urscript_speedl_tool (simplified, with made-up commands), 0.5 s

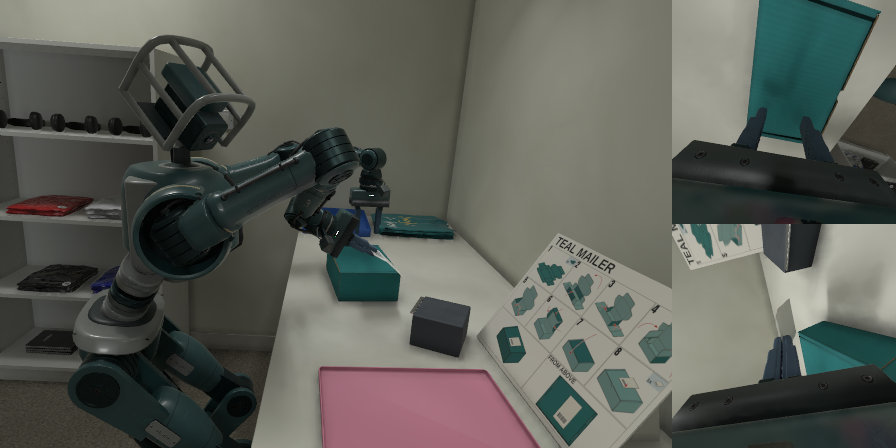R 112 341 1070, 88 45 14, -45 89 -7, 0. L 114 342 1271, 0 100 0, -99 0 -15, 47. Base. Camera 502, 2 25 97, 100 -7 0

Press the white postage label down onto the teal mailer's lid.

right: speedl(in_tool([-0.226, 0.045, -0.047, 0.23, 0.00, 0.00]), a=5)
right: rq_move(254)
left: speedl(in_tool([0.000, 0.000, 0.000, 0.00, 0.00, 0.00]), a=5)
left: rq_move(145)
set_base([0.000, 0.000, 0.000])
